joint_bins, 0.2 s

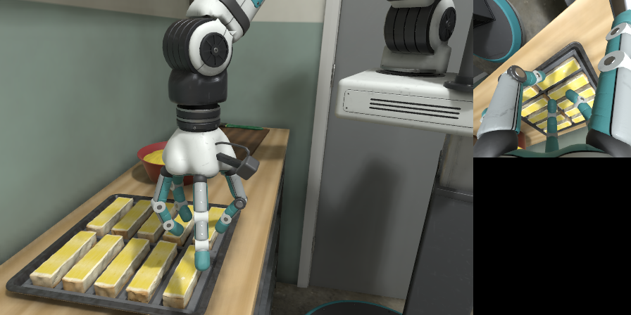R joints -70 43 94 0 42 49, 258 540 934, 0 0 -100, 93 36 0, 49, tips 0 -32 147, 112 -36 130, 20 27 146, -19 27 147, -113 -37 129. Torso joints 764. Base. Camera -24 902 1205, 49 -80 -34, -85 -52 2

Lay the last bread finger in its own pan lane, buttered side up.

119 108 144 128 132 137 78 128 128 128 128 128 128 127 128 128 128 128 128 128 128 128 128 128 128 128
